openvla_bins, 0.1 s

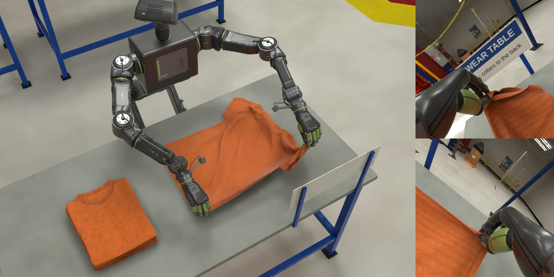R -13 297 1904, 19 80 57, 54 39 -74, 0, tips 16 44 122, 20 57 126, 4 56 125, -12 51 122, -28 53 109. L 424 24 1961, 18 88 45, -38 -36 85, 0, tips 16 -44 122, 22 -58 125, 4 -55 124, -13 -52 122, -28 -54 109. Base. Camera 1721, -1 -64 -77

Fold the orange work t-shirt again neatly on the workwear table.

127 128 128 128 128 128 0 128 128 128 128 128 128 128 128 128 128 128 128 128 128 128 127 127 128 128 128 128 0 128 128 128 128 128 128 128 128 128 128 128 128 128 128 128 129 128 128
